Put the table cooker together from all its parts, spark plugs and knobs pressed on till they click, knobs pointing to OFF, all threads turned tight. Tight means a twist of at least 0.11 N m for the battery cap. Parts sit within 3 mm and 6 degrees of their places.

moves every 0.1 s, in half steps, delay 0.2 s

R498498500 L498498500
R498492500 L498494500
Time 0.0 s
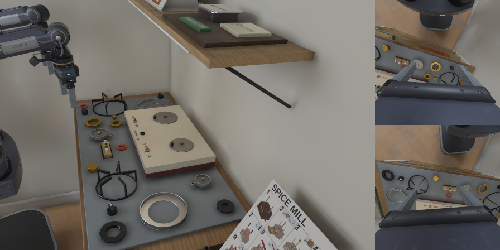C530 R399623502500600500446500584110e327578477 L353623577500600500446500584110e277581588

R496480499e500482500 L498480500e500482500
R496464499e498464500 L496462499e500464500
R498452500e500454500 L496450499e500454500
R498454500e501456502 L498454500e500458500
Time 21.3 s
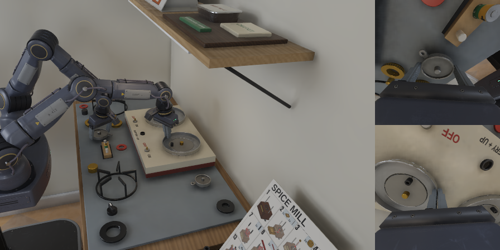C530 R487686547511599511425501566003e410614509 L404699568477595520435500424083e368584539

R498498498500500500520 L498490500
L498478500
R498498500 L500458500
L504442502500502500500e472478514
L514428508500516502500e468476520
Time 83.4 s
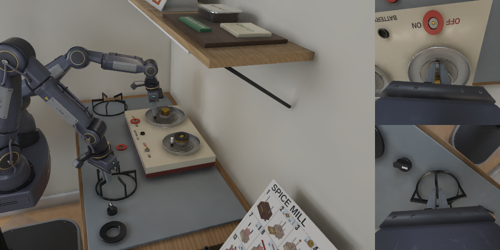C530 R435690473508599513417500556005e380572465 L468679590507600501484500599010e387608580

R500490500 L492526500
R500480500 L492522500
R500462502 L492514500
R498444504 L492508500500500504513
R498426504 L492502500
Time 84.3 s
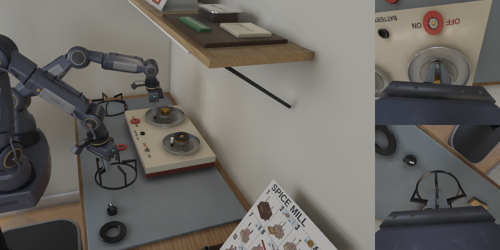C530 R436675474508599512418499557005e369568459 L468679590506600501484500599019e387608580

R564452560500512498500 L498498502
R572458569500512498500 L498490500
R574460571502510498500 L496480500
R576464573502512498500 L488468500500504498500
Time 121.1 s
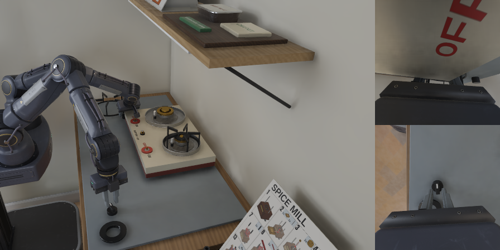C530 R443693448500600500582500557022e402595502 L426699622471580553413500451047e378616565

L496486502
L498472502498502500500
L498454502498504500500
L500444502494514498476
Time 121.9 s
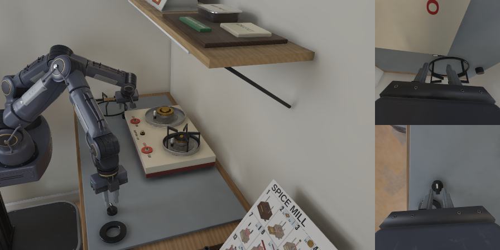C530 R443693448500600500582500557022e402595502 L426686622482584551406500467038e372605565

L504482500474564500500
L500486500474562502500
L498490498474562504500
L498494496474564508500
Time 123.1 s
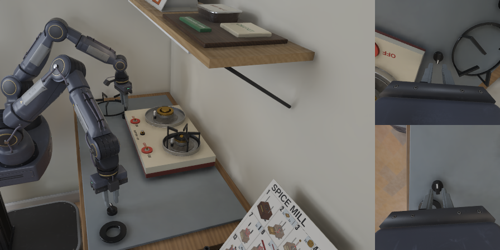C530 R443693448500600500582500557022e402595502 L426686621503600502442500582023e358585605

L498526500
L498514500
hold
hold
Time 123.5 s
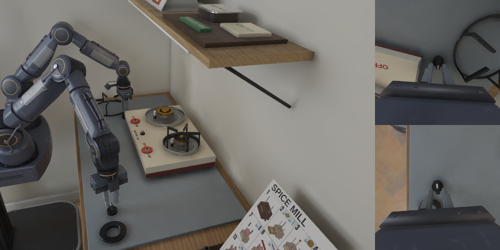C530 R443693448500600500582500557022e402595502 L426693621499600500450500587023e362590608

L498498502
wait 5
L498502502500502498500
L498508504500504498500
L496516504
L496522502
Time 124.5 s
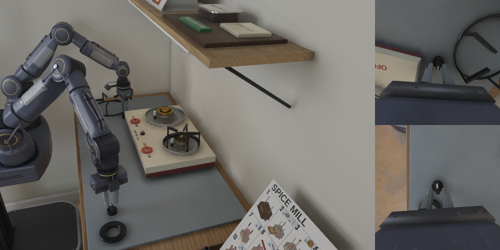C530 R443693448500600500582500557022e402595502 L426693621500600500450500587023e362590608

L498522502
L498520500
L498516500
L498508500500502500477
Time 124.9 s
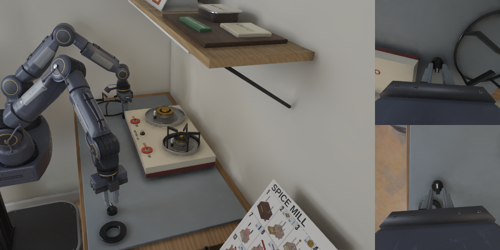C530 R443693448500600500582500557022e402595502 L426698621500600500451500587023e364592609

L498502500
L498500500
hold
hold
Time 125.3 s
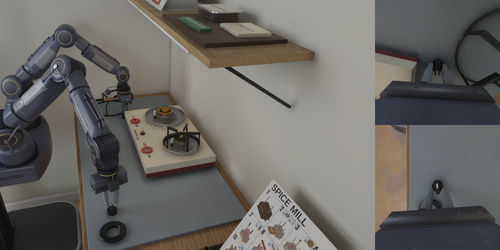C530 R443693448500600500582500557022e402595502 L426700621500600500452500588023e365593609

hold
hold
L498490502
L498480502
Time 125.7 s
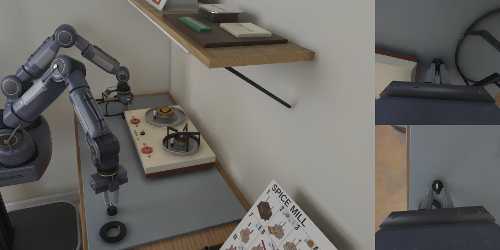C530 R443693448500600500582500557022e402595502 L426700621500600500452500588011e365593609

L498464500
L498448500
L498432498502498500500
L500424496502494500500
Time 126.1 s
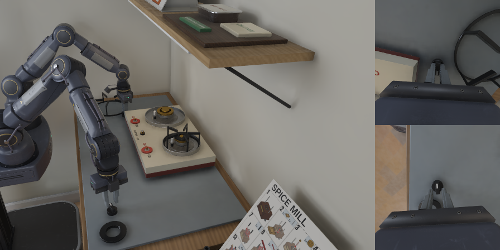C530 R443693448500600500582500557022e402595502 L426696621500600500452500588010e363591609

L508430482500480500500
L515438468500466500500
L523452450500450500500
L527464440500440500500
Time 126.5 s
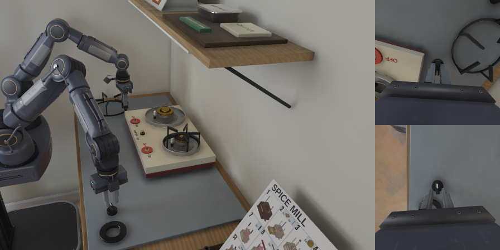C530 R443693448500600500582500557022e402595502 L427682620500600501446500584010e358586607

L529478438500438500500
L529484436498436500500
L529488434498432500500
L529490436500432500500
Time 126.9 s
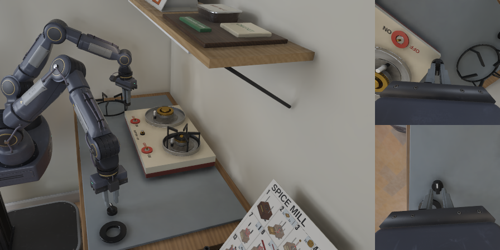C530 R443693448500600500582500557022e402595502 L432674608500600501418499557010e360586597

L529494438500434498500e523524444
L529498438500438498500
L525500446500444498500
L521504454500452500500
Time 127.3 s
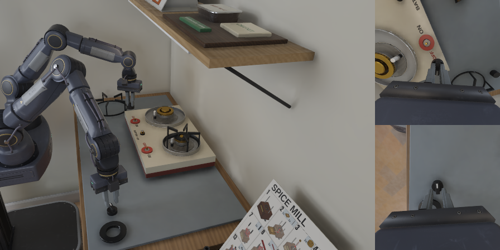C530 R443693448500600500582500557022e402595502 L439672594499600500401499512010e364590586

L517508464498462500500
L510512472498470500500
L506514484500480498500
L502512492
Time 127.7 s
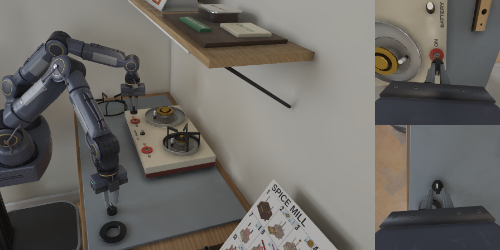C530 R443693448500600500582500557022e402595502 L444673584499600500403499476010e368595579

L498508498500498500500
hold
hold
hold
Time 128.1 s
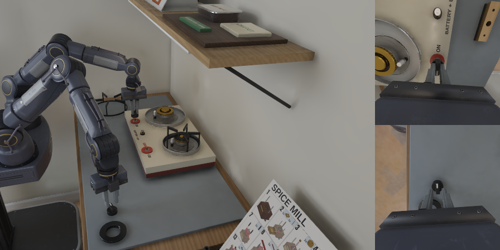C530 R443693448500600500582500557022e402595502 L445676581500600500405500468010e369597577

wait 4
R498500502 L498500502
R496504502500498500500 L498502504502498500500
R496508502 L498504504
R496510502500498498500 L498504502
R496510504
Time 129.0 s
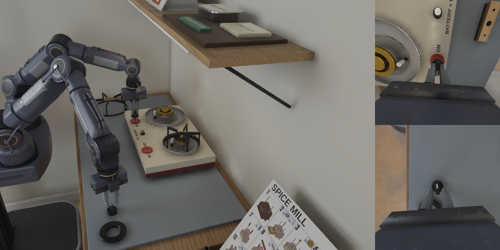C530 R443694448500600500582500558022e402595502 L445676582500600500406500467010e369597577

R496508504500498500500 L496502502
R498508502 L498504502
R498510500 L498504502
R498510500
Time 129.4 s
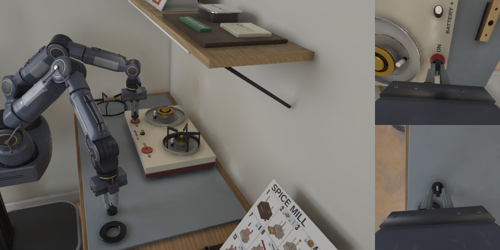C530 R443696448500600500581500559022e403595501 L445677582499600501406500467010e370597577

R496510502 L498502500
R496508502 L498502500
R498508500 L498506502
R500506500500500500478 L496506502
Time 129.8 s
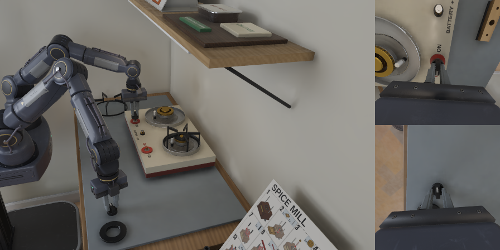C530 R443699448500600500581500559022e404597501 L445678582500600501406500467010e370598577

L496508500
R498498502 L498508500
L498510502
L498508502
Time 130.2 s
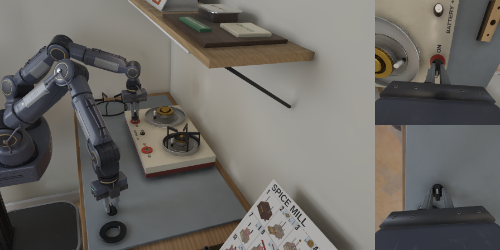C530 R443700448500600500581500559022e405597500 L445679582500600501406500467010e370598577

L496508502
L496510502
L496510500
L496514500
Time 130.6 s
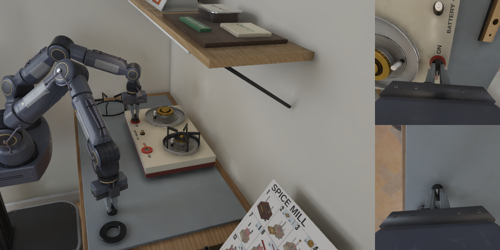C530 R443700448500600500581500559011e405597501 L445682582499600501406500467010e371599576

L496518500
L496524502
L494526502
L494528502
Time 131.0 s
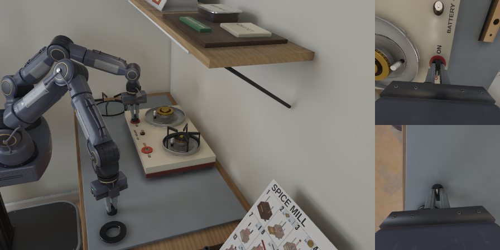C530 R443700448500600500581500559011e405597501 L445682582500600501406501467010e371599576

L494530502
hold
hold
L494532502
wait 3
R498490502 L496526502
R500480502 L496522500
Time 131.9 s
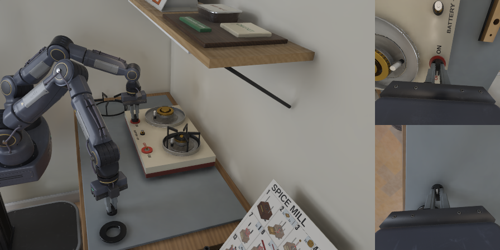C530 R443700448500600500581500559011e405598501 L445682582500600501406501467010e371599577

R502468512 L496514500
R506460526500502500500 L496506500502500500512
R511456546500506500500 L498502500
R519454564500508500500e479484552 L498500498
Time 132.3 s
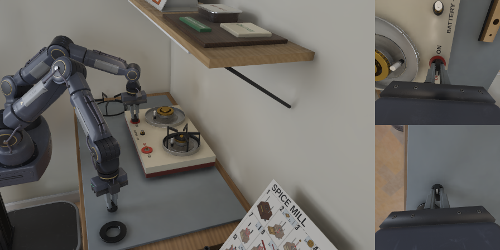C530 R443696450500600500581500559011e403596501 L445682582500600500406500467010e371599577

R525454584500510500500e479488562 L498498498
R527458590500510500500e479492562
R526460596500512500500e477496560 L496498502500500500500
R528464596500512500500e479502556 L496498502
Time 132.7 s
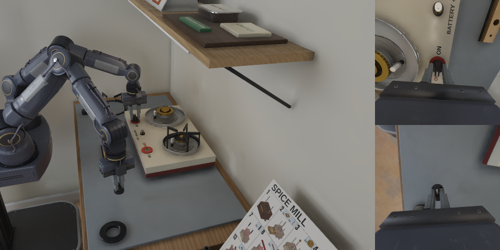C530 R448687464500600500584500554011e399592511 L445682582500600501406500467022e371599576

R528466598500512500500e481506554 L498490502
R529468594500510500500e485508550 L498480502
R528470596500510500500e487510548 L492468504
R528470598500512500500e489514546 L482458510500500500521
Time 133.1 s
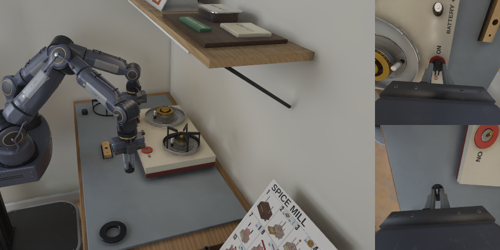C530 R455679484500600500589500546011e394592523 L445681582500600501406500467022e370599576

R528474596502512498500e493518540 L464462521
R527480592502510498500 L443476533
R523486582500510500500 L425490543
R521494574500508500500 L411500553
